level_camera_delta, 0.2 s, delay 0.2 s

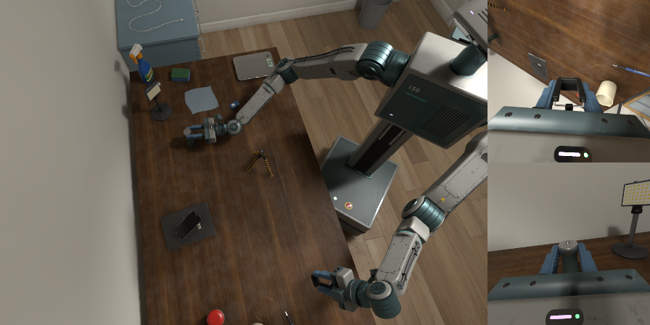R -260 1161 677, -99 0 -13, -13 1 99, 32. L 235 992 36, -57 79 24, 30 47 -83, 42. Camera 1264, -1 91 41, 100 1 0

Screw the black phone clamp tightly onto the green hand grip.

R514445455500486505468 L500500500500500500490
